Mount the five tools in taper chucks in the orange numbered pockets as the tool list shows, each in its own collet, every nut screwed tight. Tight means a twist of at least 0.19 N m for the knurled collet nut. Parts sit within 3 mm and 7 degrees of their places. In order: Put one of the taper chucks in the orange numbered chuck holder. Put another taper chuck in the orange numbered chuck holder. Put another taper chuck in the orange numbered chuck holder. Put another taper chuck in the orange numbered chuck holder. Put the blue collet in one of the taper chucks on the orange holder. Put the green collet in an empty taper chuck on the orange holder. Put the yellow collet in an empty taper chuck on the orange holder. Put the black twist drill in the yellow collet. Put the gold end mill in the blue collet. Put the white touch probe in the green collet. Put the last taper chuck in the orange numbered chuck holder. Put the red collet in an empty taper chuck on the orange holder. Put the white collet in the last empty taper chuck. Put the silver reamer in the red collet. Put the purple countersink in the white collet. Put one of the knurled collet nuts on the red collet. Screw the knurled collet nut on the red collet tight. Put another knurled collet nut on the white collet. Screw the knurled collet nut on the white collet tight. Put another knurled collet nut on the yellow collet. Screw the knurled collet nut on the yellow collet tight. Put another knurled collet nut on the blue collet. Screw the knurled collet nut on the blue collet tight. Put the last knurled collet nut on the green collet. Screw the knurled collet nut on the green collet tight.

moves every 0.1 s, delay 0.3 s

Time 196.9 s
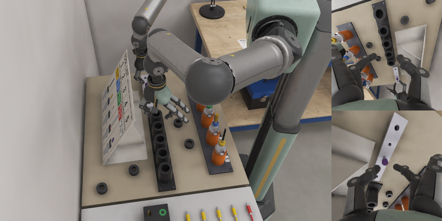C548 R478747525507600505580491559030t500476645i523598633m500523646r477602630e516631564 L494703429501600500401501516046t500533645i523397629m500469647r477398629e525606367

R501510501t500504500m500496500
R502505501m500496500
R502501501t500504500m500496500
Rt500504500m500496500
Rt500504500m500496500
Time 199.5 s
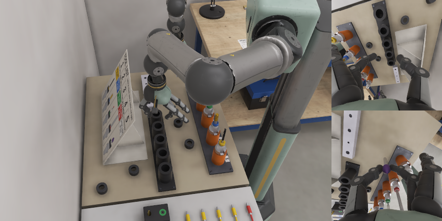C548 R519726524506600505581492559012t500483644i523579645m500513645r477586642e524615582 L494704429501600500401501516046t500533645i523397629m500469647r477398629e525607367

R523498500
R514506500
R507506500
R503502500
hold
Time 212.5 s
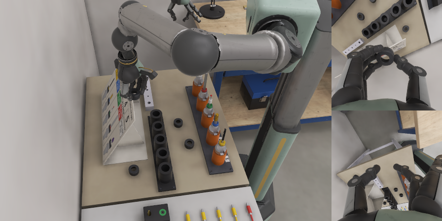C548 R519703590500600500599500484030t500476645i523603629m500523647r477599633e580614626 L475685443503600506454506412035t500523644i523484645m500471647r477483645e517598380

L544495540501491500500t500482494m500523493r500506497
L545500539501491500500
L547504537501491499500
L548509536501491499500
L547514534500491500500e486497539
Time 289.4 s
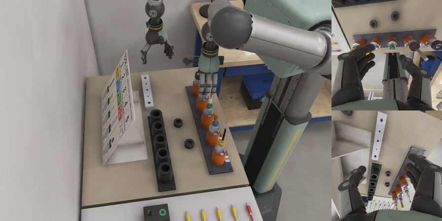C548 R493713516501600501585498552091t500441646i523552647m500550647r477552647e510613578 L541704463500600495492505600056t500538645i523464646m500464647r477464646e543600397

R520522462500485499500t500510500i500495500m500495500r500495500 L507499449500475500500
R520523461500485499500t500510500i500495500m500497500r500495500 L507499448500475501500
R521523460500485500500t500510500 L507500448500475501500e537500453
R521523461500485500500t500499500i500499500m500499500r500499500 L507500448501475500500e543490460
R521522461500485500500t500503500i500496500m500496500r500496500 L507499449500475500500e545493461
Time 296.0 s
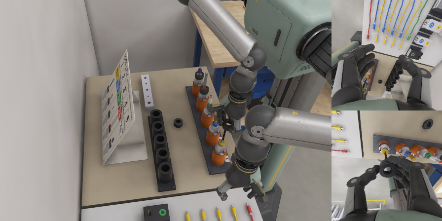C548 R557710423497600509466490593035t500476644i523512643m500528647r477520646e520607471 L552703354500600500406500465056t500538645i523464646m500464647r477464646e620616333

hold
R500506501
R500513501
R499520502
R498525501499500501500
R499527501
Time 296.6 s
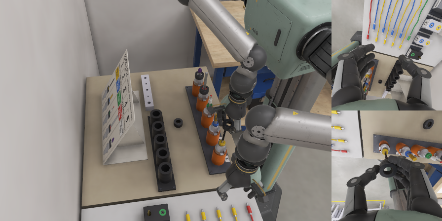C548 R557711423497600509466490593035t500476644i523512643m500528647r477520646e520607471 L552703354500600500406500465056t500538645i523464646m500464647r477464646e620616333

R499527501
R499524501
R500519501
R500513502
R500508502e499512499
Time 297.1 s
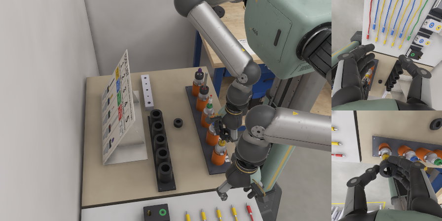C548 R556725423496600509465490593035t500476644i523512643m500528647r477520646e521616468 L552703354500600500406500465056t500538645i523464646m500464647r477464646e620616333

R500504501
hold
R501499502
hold
hold
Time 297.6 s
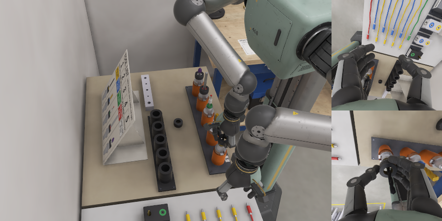C548 R555732423496600508465491593035t500476644i523512643m500528647r477520646e520622467 L552703354500600500406500465056t500538645i523464646m500464647r477464646e620616333

hold
R500504502
R500509502
R500510502
R500507501499500501500e499513500
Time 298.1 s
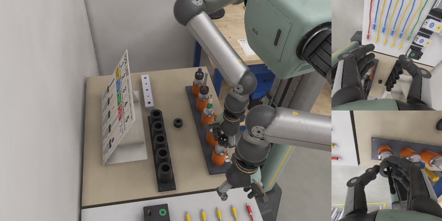C548 R555732423496600508465491593035t500476644i523512643m500528647r477520646e520622467 L552703354500600500406500465056t500538645i523464646m500464647r477464646e620616333

R501504501e499510500
R501500502
hold
hold
hold
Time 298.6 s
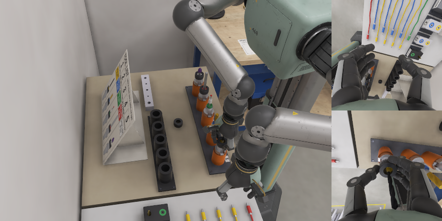C548 R555737423495600508465491593035t500476644i523512643m500528647r477520646e520626466 L552703354500600500406500465056t500538645i523464646m500464647r477464646e620616333

hold
R501500502500512500500
R500500502500525500500
R499500502500537500500
R499500502500547500500t500519494i500499500m500478493r500490497
R498499503500551500500
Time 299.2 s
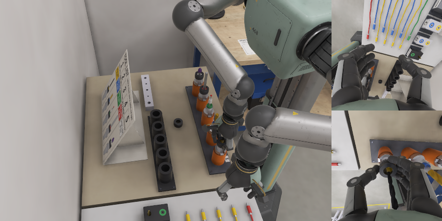C548 R555737423497600509483491598035t500476644i523512643m500528647r477519646e519628467 L552703354500600500406500465056t500538645i523464646m500464647r477464646e620616333

R498500503501551500500e490514512
R499500503501551500500e492506509
R499499504501551500500
R499500504500551500500e490509513
R499500504501550500500e492502511
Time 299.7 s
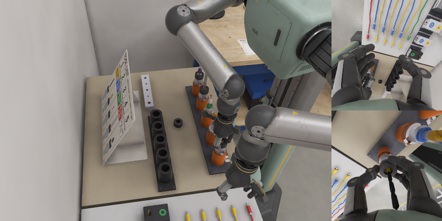C548 R554737424505600508561491578035t500476644i523512644m500528647r477520646e514635472 L552703354500600500406500465056t500538645i523464646m500464647r477464646e620616333

R500499505501552500500e492506512
R500499505501552500500e492512513
R501500504501551500500e493515513
R501500504501551500500e496505507
R501500504501551500500e497501505
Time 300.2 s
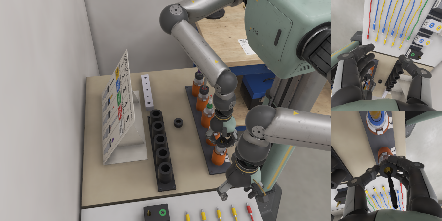C548 R554737425509600501599491494035t500476645i523512644m500528647r477520646e509638479 L552703353500600500406500465056t500538645i523464646m500464647r477464646e620616333

R502500503501551500500e499502502
R502500503501551500500e501498498
R502500503501551500500e502497496
R502500502501551500500e504496493
R503500502501549500500t500514496m500483496r500492498
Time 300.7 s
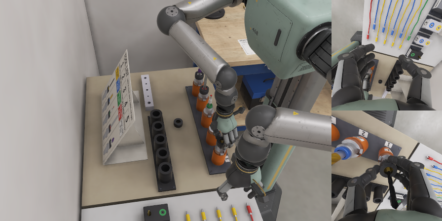C548 R555737425506600493551491414035t500476645i523512644m500528647r477520646e507642483 L552703354500600500406500465056t500538645i523464646m500464647r477464646e620616333

R502500502501539500500t500505499m500494499r500497499e505506494
R501500503501527500500t500499500i500501500m500501500r500501500
R501500503501514500500
R500500503500505500500t500499500i500502500
Rt500499500m500499500r500500499
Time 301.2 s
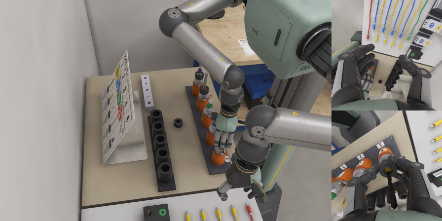C548 R556737425499600491470491405036t500475645i523512644m500529647r477520646e509642481 L552703353500600500406500465056t500538645i523464646m500464647r477464646e620616333

Rt500497500i500504501m500502500r500502500
Rt500493500i500512501m500505499r500508500
Rt500491500i500520503m500508499r500513501
Ri500523502
Ri500517502m500502500r500505501
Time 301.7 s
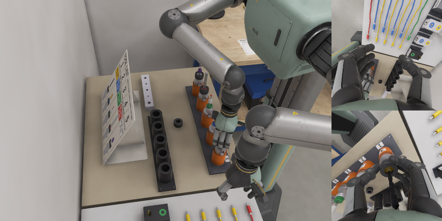C548 R556737425498600491462491408042t500473645i523514644m500533648r477523646e509643481 L552703354500600500406500465056t500538645i523464646m500464647r477464646e620616333

R501499500500497500500i500505500m500498500r500501500
R500498498501487500500i500499500m500496500r500499500
R498497497502474501500m500496500
R498498498501459501500i500498500m500496500e500485497
R500499500500449500500
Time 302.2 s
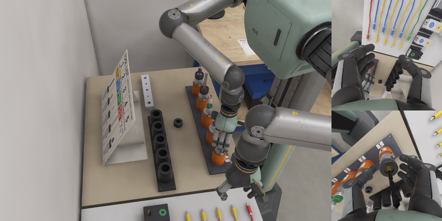C548 R556737425499600491466491406055t500466645i523536646m500538647r477534647e509643480 L552703354500600500406500465056t500538645i523464646m500464647r477464646e620616333

R500499501499445500500
R500499502499445500500e501484497 Le499499500
R501499502499444500500
R501499501499444500500
R501499501499445500500e508480490
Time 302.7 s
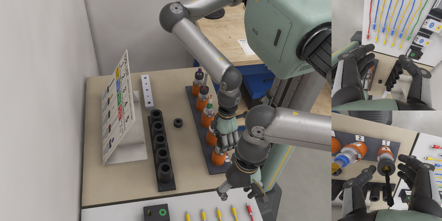C548 R555736424504600494549493413051t500465645i523534646m500534647r477534647e509636479 L552703354500600500406500465056t500538645i523464646m500464647r477464646e620616333

R501500501499444500500
R501499501499444500500
R501499502499445500500e511490489
R501499502499445500500e507499492
R500499501499445500500e506504493
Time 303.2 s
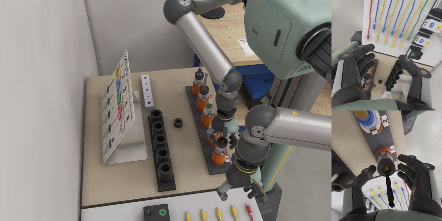C548 R555736424507600500600493501051t500465645i523534646m500533647r477534647e513626474 L552703353500600500406500465056t500538645i523464646m500464647r477464646e620616333

R500500501499445500500e506505493
R501500502499444500500e505506494
R501499501499444500500e504508495
R501499501499445501500e504504495
R501499502499444501500e505503495
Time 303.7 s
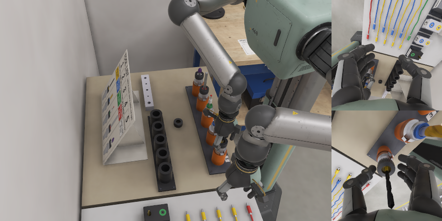C548 R555736424503600506548493587051t500465645i523534646m500533647r477534647e516625470 L552703354500600500406500465056t500538645i523464646m500464647r477464646e620616333

R501499502499444500500e503500497
R501500502499444500500e502499498
R500500502499444500500e500502500
R501499502499445500500e497508503
R501499501499446500500e497507503
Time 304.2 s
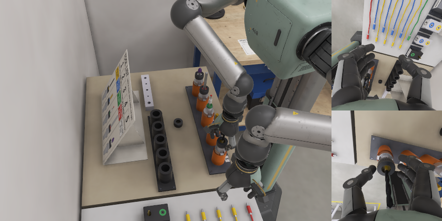C548 R555736424496600506447493585051t500465645i523534646m500533647r477534647e518626468 L552703354500600500406500465056t500538645i523464646m500464647r477464646e620616333

R500499501499445500500e496501504
R500500502499447500500t500502500i500498500m500498500r500498500e494501506
R502500502499458500500t500505500i500495500m500494500r500495500
R503499502499471500500t500509500i500492500m500491500r500491500
R502499502500484500500t500511500i500489500m500489500r500489500
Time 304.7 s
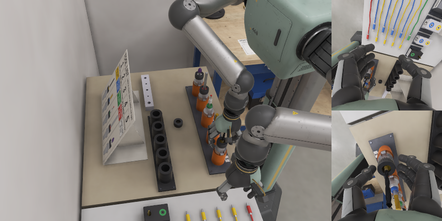C548 R555737424493600499400493496051t500465645i523534646m500533647r477534647e517628470 L552704354500600500406500465056t500538645i523464646m500464647r477464646e620616333

R501499502500495500500t500512500i500488500m500492500r500488500
Rt500501500i500501500m500498499r500500499
Rt500507497i500500499m500493497r500499498
R501500501500502500500t500515494i500497498m500488496r500496498
R501500501500513500500t500520492i500492498m500485496r500492498
